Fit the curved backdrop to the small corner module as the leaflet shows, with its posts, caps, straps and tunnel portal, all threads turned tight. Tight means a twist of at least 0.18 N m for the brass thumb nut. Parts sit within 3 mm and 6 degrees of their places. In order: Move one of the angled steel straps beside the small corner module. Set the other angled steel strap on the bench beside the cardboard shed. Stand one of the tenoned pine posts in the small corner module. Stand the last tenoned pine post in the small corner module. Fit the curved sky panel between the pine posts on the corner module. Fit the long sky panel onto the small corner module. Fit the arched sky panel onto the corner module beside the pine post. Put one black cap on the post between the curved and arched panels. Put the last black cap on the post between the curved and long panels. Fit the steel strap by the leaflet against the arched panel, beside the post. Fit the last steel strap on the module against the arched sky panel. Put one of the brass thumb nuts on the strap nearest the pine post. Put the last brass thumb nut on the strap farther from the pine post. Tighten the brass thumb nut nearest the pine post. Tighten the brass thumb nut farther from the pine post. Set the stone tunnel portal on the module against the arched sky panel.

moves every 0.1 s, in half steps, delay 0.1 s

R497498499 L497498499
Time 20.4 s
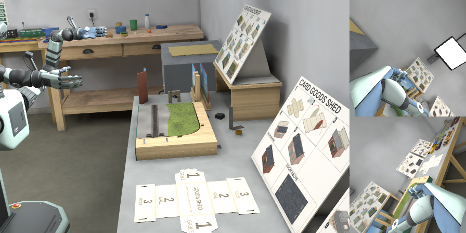C520 R400584609582492557557524421081t513490603i518589604m503590605r489590602e308608561 L397566756546483413412488455081t513510603i518411604m503411605r489410602e316625802

B502499500
B509497501
B518494503
B528491505
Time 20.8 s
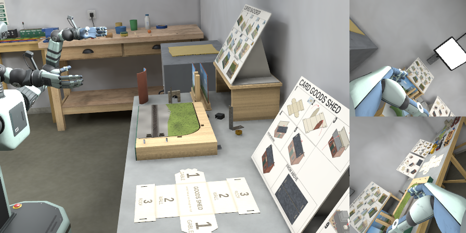C520 R403584609582492557557524422081t513490603i518589604m503590605r489590602e313608560 L400566755547483413412488455081t513510603i518411604m503411605r489410602e320625800

B536488506
B543486507
B548484508
B554483509
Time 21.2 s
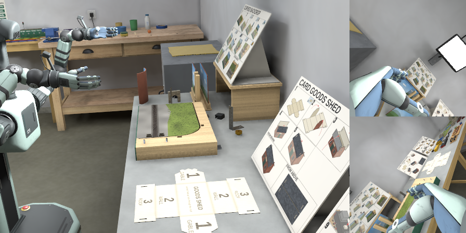C520 R424584604580492559559524423081t513490603i518589604m503590605r489590602e333608553 L417566751549483414413488453081t513510603i518411604m503411605r489410602e335625794

B558482510
B562480510
B563479510
B564479510
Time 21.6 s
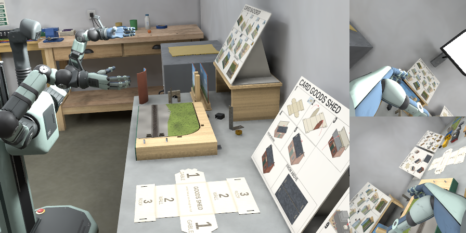C520 R453584598579492561561524425081t513490603i518589604m503590605r489590602e364608545 L441566745551483416414488450081t513510603i518411604m503411605r489410602e358625785

R497500499 B562480510
B560481510
B556482510
B551483509
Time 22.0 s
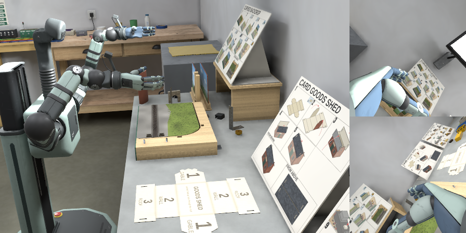C520 R482585593577492564563525427081t513490603i518589604m503590605r489590602e394608537 L466566739554483417416488447081t513510603i518411604m503411605r489410602e381625778

B546485507
B539487506
B531490505
B523493504
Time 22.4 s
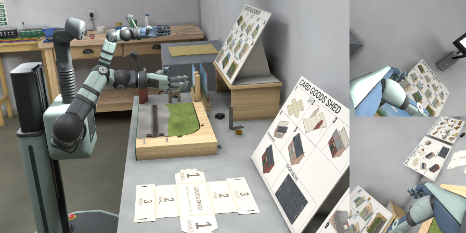C520 R501585590575492565565525428081t513490603i518589604m503590605r489590602e414608533 L482566736556483419417488446081t513510603i518411604m503411605r489410602e396625773

B514496502
hold
hold
hold
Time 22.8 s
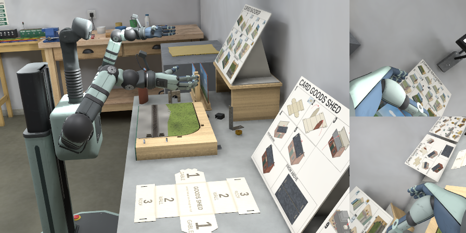C520 R504584590575492566565524428081t513490603i518589604m503590605r489590602e418608532 L485566736556483419417488446081t513510603i518411604m503411605r489410602e399625772

L500500500
hold
hold
hold
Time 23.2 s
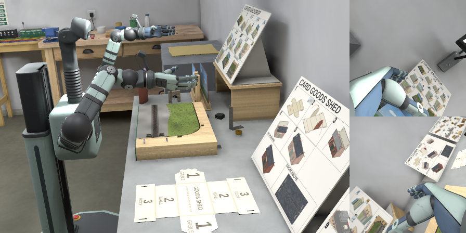C520 R504585590575492565565525428081t513490603i518589604m503590605r489590602e418608532 L485566736556483419417488445081t513510603i518411604m503411605r489410602e399625772

hold
R497498499 L497496499
R499492498e500494500 L497492499e500494500
R497484499e500484500 L497486499e500486500
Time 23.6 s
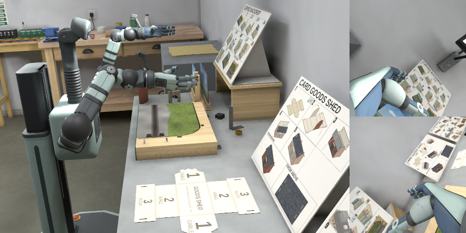C520 R504584590575492565565525428081t513490603i518589604m503590605r489590602e418608532 L485566736556483419417488445081t513510603i518411604m503411605r489410602e399624772

R497478499e502478499 L497478499e500478500
R497472499e502472499 L497470499e500472500
R497464499e500464500 L497464499e500464500
R497458499e501458502 L499458498e502458499
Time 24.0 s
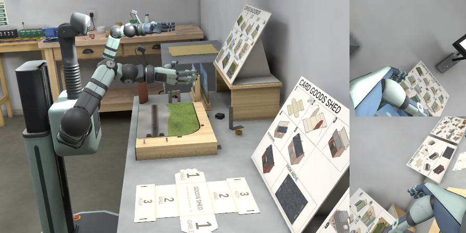C520 R504577590575492566565524428081t513490603i518589604m503590605r489590602e418601532 L485559736556483419417488445081t513510603i518411604m503411605r489410602e399618772

R497452499e501456502 L497452499e504454498
R497446499e502452504 L497446499e506450498
R497450499e502454504 L497450499e504452498
R497458499e501458502 L497456499e500458500
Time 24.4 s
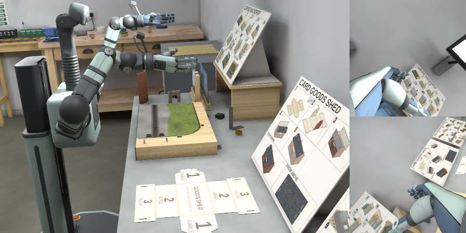C520 R504566590575492566565525428081t513490603i518589604m503590605r489590602e418591532 L485548736556483419417488446081t513510603i518411604m503411605r489410602e400607772

R497460499e500460500 L497460499e500460500
R497460499e502460499 L497460499e500460500
R497454499e503456501 L497454499e500456500
R497454499e501456502 L497454499e502454499
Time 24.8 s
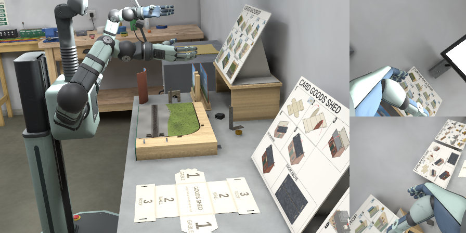C520 R504557590575492565565525428081t513490603i518589604m503590605r489590602e418582532 L485539736556483419417488445081t513510603i518411604m503411605r489410602e400598772

R497458499e501458502 L497458499e500460500
R497458499e501460502 L497458499e500460500
R499462498e502462499 L497460499e500462500
R497460499e502460499 L497460499e500460500
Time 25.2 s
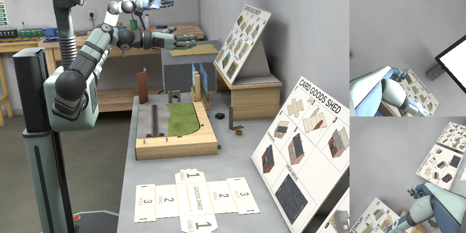C520 R504548590575492565565524428081t513490603i518589604m503590605r489590602e418573533 L485530736556483419417488446081t513510603i518411604m503411605r489410602e400589772

R497456499e501456502 L497456499e500456500
R497458499e501458502 L497456499e502458499
R497460499e500462500 L497460499e502462499
R497460499e502462499 L497460499e500462500
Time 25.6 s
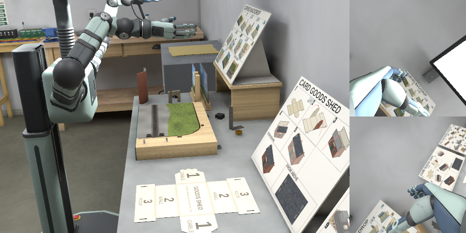C520 R504539590575492566565524428081t513490603i518589604m503590605r489590602e418564533 L485521736556483419417488445081t513510603i518411604m503411605r489410602e400580772

R497458499e503458501 L497456499e500458500
R497460499e500458500 L497458499e500458500
R497458499e500458500 L497458499e500458500
R497456499e501458502 L497456499e502458499
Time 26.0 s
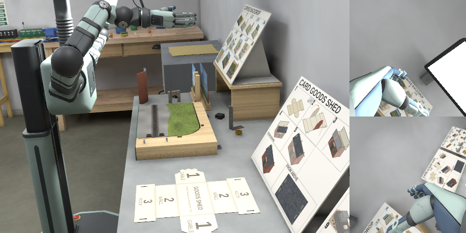C520 R504530590575492565565524428081t513490603i518589604m503590605r489590602e418554532 L485512736556483419417488445081t513510603i518411604m503411605r489410602e400571772

R497458499e503460501 L497458499e502460499
R497460499e502462499 L497460499e500462500
R497460499e500460500 L497458497e500460500
R497458499e500460500 L497458497e500460500
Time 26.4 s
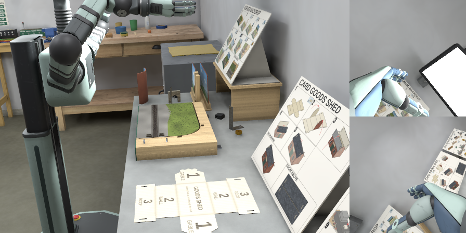C520 R504521590575492565565524428081t513490603i518589604m503590605r489590602e418545533 L485503736556483419417488446081t513510603i518411604m503411605r489410602e400562772

R497460499e500460500 L497460499e500462500
R497462499e502460499 L497460499e500462500
R497458499e502460499 L497458499e500460500
R497460499e502460499 L497460499e500460500
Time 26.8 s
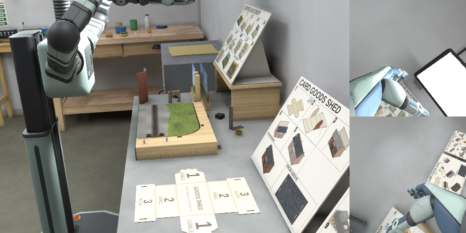C520 R504512590575492565565524428081t513490603i518589604m503590605r489590602e418537532 L485494736556483419417488445081t513510603i518411604m503411605r489410602e400553772

R497456499e500458500 L497456499e502458499
R497458499e500458500 L496456500e502458499
R497460499e500460500 L496460500e498462501
R497466497e501464497 L497468499e496466502
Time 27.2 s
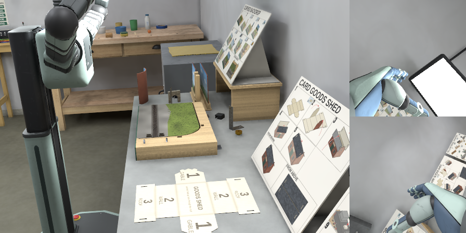C520 R504503590575492566565524428081t513490603i518589604m503590605r489590602e418527532 L485485736556483419417488445081t513510603i518411604m503411605r489410602e400544772

R497474499e501470497 L497474499e497472503
R497480499e502478499 L497480499e498478501
R497488499e503488501 L497488497
L497492497
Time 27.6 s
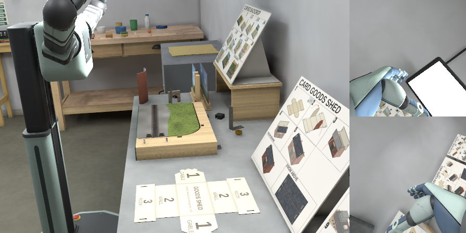C520 R504499590575492565565524428081t513490603i518589604m503590605r489590602e418522532 L485481736556483419417488445081t513510603i518411604m503411605r489410602e399539772

hold
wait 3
Ri501500500r500491501
Rm501500500r500464495
Ri502500500m502500500r502446473
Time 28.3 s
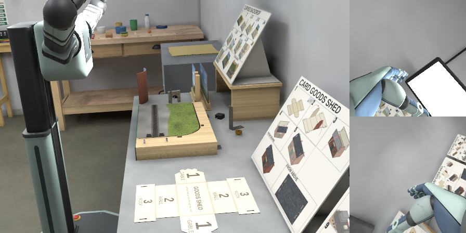C520 R504499590575492565565524428081t513490603i518589604m503590605r489585603e418522532 L485481736556483419417488445081t513510603i518411604m503411605r489410602e399539772

Rr502455456
hold
Rr501495479 L497498499
hold
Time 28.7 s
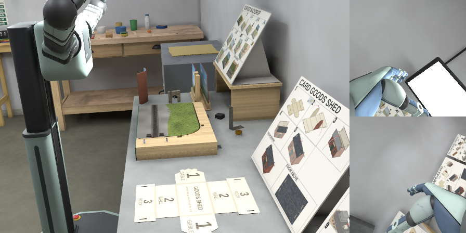C520 R504499590575492565565524428081t513490603i520589604m505590605r491534562e418522532 L485481736556483419417488445081t513510603i518411604m503411605r489410602e399539772

Ri500499501r500500495
R502508499496496502500t500503501i500494501m500496500 L498508494503504503500
R511524500493488505500t500507501i500490501m500493500 L499522487510508504500
R522542500488482507500t500510501i500489500m500490500 L502540478516514507500
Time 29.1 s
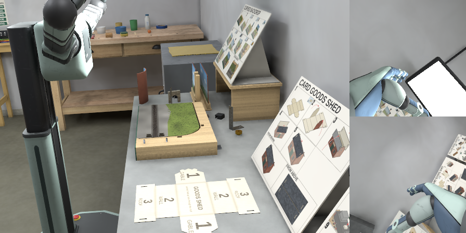C520 R505500591574494568567524429081t513491604i520584606m505588605r491534556e418524531 L485482735554486417416488447081t513510603i518411604m503411605r489410602e399539772

R529556501482476509500t500511501m500489500 L503552471521518509500
R533564502480472510500t500511500i500494499m500489500 L504558468526520511500
R535564501480472508500t500511500i500493500m500488500 L504562468526522511500
R534564503478472509500t500511500i500490500m500488500 L502562467525522509500
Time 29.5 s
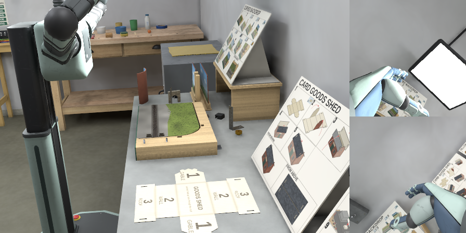C520 R512514592559509580577520440059t513503605i520574605m505575605r491534555e420532528 L486495729543504410410489457081t513510603i518411604m503411605r489410602e399541772

R535564505477472507500t500511500i500489500m500488500 L502562469526522506500
R535564505476472505500t500510500i500488500m500489500 L502562469528522506500
R535568505476472505500t500510500i500489500 L503562466528522506500
R535568507476472505500t500509500i500495500m500495500 L503564464528522506500
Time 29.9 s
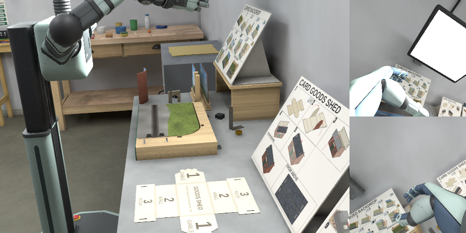C520 R519529593540527588588515455033t513516605i520561605m505561605r491534555e424534529 L486510722526525407405492471081t513510603i518411604m503411605r489410602e401541772

R535566507476472504500t500503500i500496500m500496500 L503564466530520505500
R535566507475472502500i500499500m500499500 L503562466529520503500
R535568507475472502500t501508498i500494499m500495499r500500499 L503564464529522501500
R536568509474474500500t500502500i500499500m500499500r500501500 L503564464529522501500
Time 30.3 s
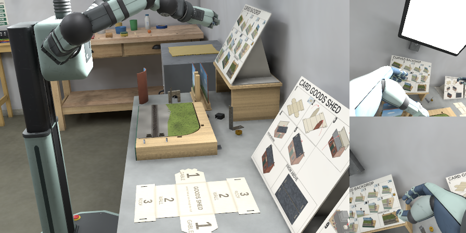C520 R527545595520544587595511472023t513521605i520556605m505557605r491534555e432533533 L487525714510546412401493485081t513510603i518411604m503411605r489410602e405539771

R536568509475474497500t500507498i500497499m500496499 L503564464528520499500
R536570509475474497500t499498500i500502500m500501500r500500501 L504564464530520499500e531496492
R536570509474474495500 L503564464529520497500
R535570512474474495500t500497501 L502566462529522497500
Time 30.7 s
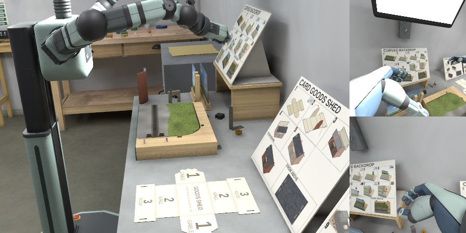C520 R536561597504561579599506491016t513526604i520554605m505554605r491534556e443533541 L488540706497564423400495500081t513510603i518411604m503411605r489410602e410538770

R535572512474474494500 L502564462528520495500
R532572510475474491500 L502566462528520495500
R527572508475474491500 L502566462529520492500
R521574509477474490500 L502566462529520490500
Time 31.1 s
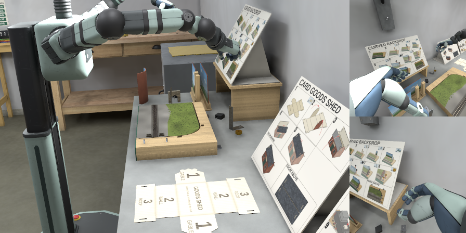C520 R543577599492575565599501511020t513523604i520555605m505556605r491534556e453535552 L489556699488579440401497516081t513510603i518411604m503411605r489410602e417536767

R516576507476474488500 L499566461529520490500
R509578505478476488500 L500564463527520491500
R502578504479478485500 L500562463526518489500
R497578503479478485500 L500554468521516489500
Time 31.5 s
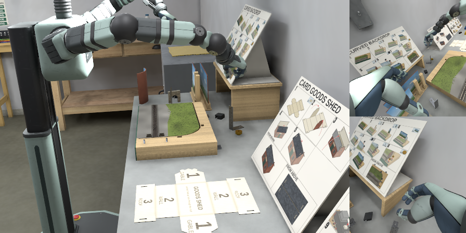C520 R547595599488586549595496530020t513523604i520555605m505556605r491534556e460541559 L490571691486591461405499530081t513510603i518411604m503411605r489410602e424534763

R495574504481478486500 L498542475516512491500
R497568503484482487500 L498526486511506495500
R496558502490490491500 L498508496504502498500
R496536500
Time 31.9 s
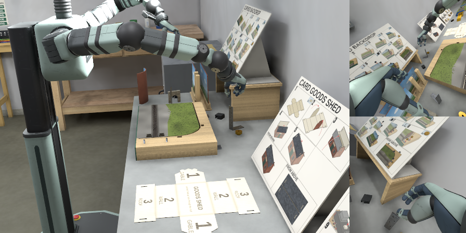C520 R547611599491593535589492545020t513523604i520555605m505556605r491534556e462548562 L490579687488595472407500537081t513510603i518411604m503411605r489410602e427534761

R496512500
R496500502500500500500
hold
L497498499
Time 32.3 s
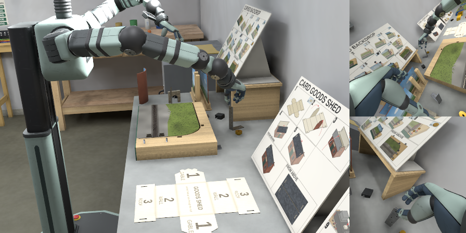C520 R547615600491594534589492545020t513523604i520555605m505556605r491534556e463549563 L490579687488595471407500538081t513510603i518411604m503411605r489410602e427534761

hold
R496498500
R493496499 L495498498
hold
hold
